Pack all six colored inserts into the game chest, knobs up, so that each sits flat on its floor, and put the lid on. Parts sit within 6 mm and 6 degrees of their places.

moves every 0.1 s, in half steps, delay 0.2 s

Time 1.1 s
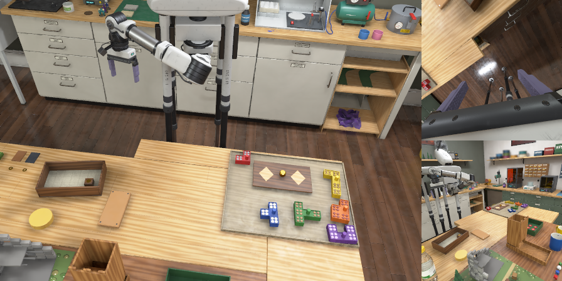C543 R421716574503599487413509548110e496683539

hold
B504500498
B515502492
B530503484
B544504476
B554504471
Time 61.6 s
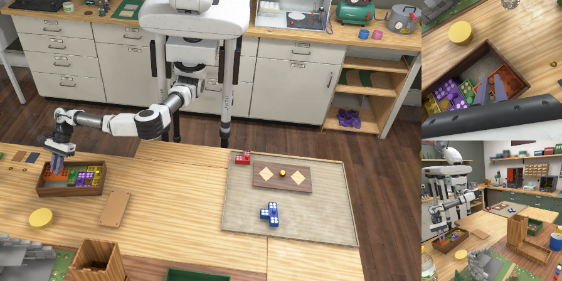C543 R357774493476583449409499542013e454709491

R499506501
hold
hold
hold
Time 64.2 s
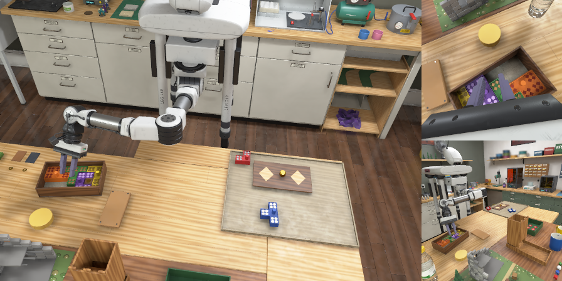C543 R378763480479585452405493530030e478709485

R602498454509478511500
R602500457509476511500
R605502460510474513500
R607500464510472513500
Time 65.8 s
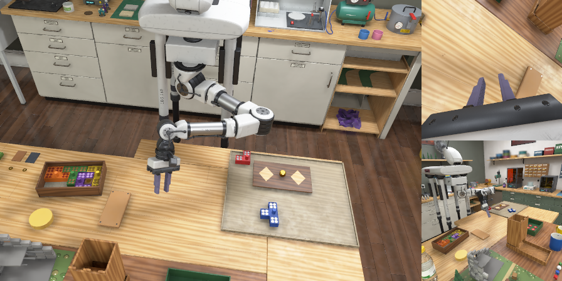C543 R469763463492588453425463444030e560722518

R607500539508460497500
R606500546510462496500
R603500552510464496500
R602500556511464494500
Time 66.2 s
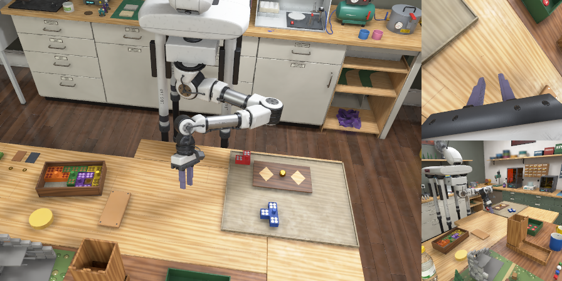C543 R492763471505590458444467424030e570722534

R600498560514464494500
R599500564515466495500
R596500570515468495500e522508587
R593500576517468494500e516512587
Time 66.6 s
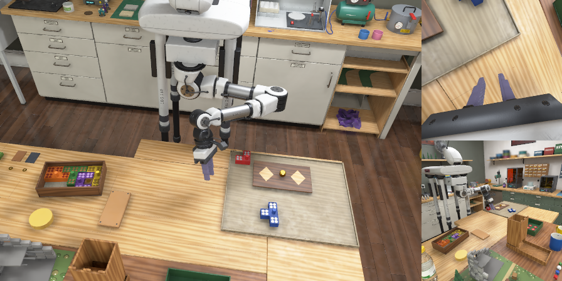C543 R513763483517593469465476410030e577720553

R589502577518470495500
R586504580520474497500
R582506582518476498500
R578506580517478500500
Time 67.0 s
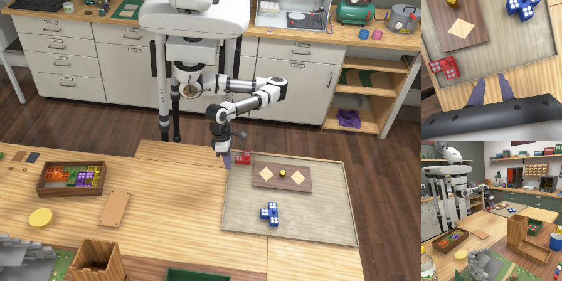C543 R532763499525596485485488402030e579722573

R567510572514482500500
R554512560511486503500
R536512540507490501500
R522512524
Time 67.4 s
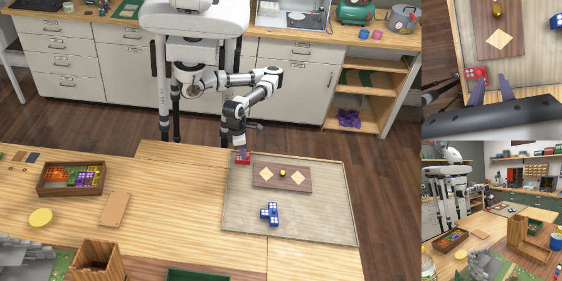C543 R546765514526597498498498400030e577723592

R509510511
hold
hold
hold
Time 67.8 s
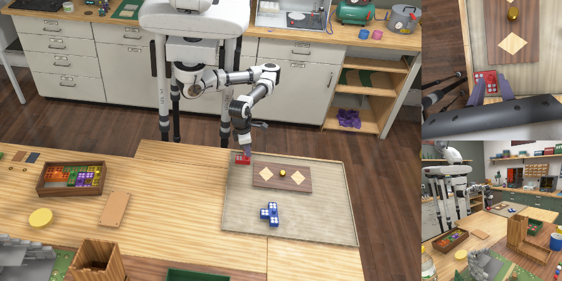C543 R549767517526597499500499400030e576724597

hold
R500500497 B499500500
R500500494 B497500500
R500500492 B495500500
R498498487 B493500500
R497500483 B491500500
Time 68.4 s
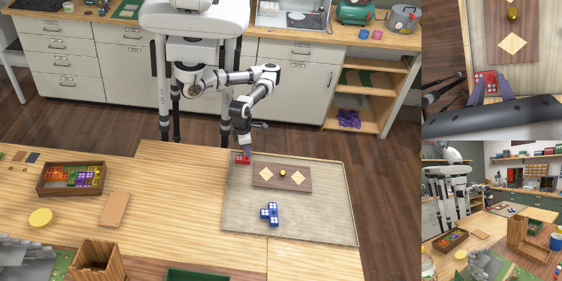C543 R549767517526597500500500400030e577723596

R497500477 B489500500
R497500475 B487500500
R498500473 B486500500
R497500472 B485500500
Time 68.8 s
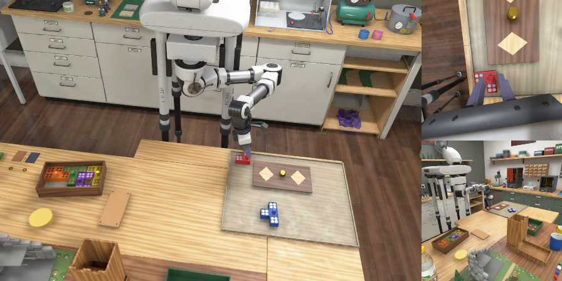C543 R549767517526597500500500400030e578723595

R497500469 B484500500
R497500469 B484500500
R497500472 B484500500
R497500472 B485500500
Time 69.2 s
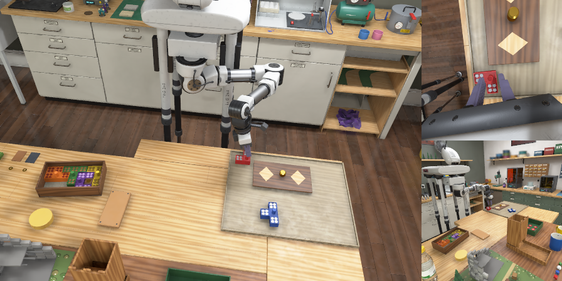C543 R549767517526597500500500400030e580722595

R495500473e501502467 B486500500
R495500476e499502469 B488500500
R498500479e502500474 B490500500
R500500483500500500500e502498480 B492500500
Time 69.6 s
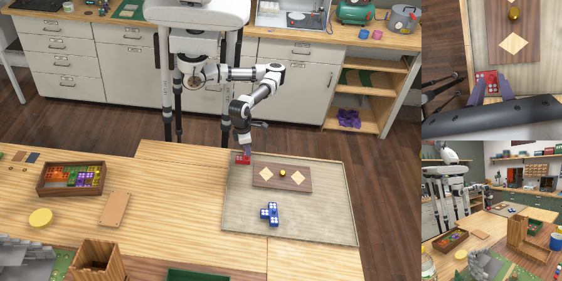C543 R549767518526597500500500400030e581722594

R500500489e503502486 B494500500
R500500494 B496500500
hold
hold
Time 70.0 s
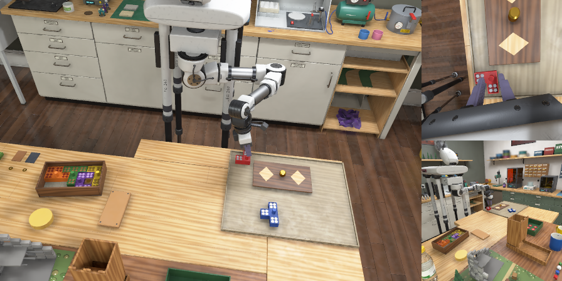C543 R550767518526597500500500400030e582722594

R500502500500502497500e500488500
R500502500500504492500e499468496
R500504503498506484500e497450494
R500506503500508480500e496440490
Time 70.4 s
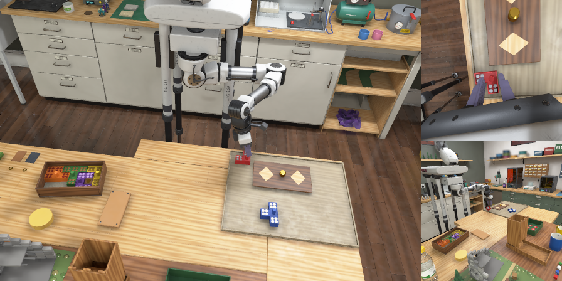C543 R550767518527596499499500400030e582721594

R500508503500508477500e493428485
R500512503498508476500e488432478
R499512501498508479500e490446476
R499512501500508483500e491462478
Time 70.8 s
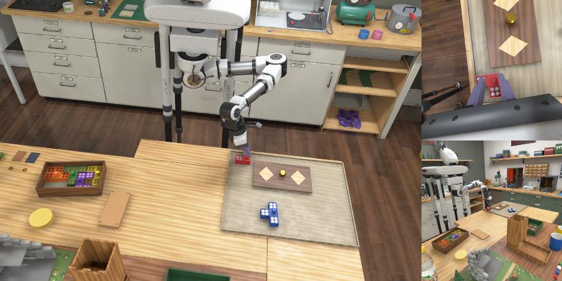C543 R550769518543590497493499400030e580706591

R501516501e494484483
R500522500500502494500
R500524500
R499522501
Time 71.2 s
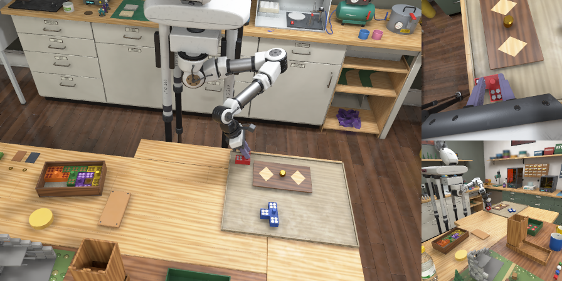C543 R550773519551586495490500401030e579701587

R500512500
R500504500
hold
R500500500500500500470
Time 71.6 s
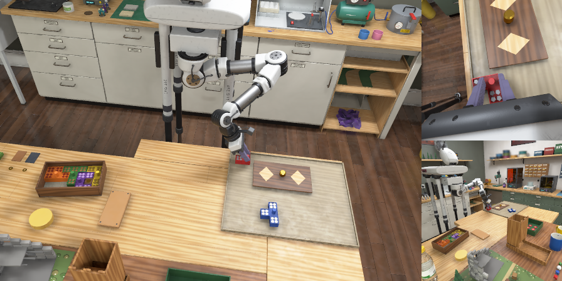C543 R549776519551586495490500401030e579703586

hold
hold
hold
hold
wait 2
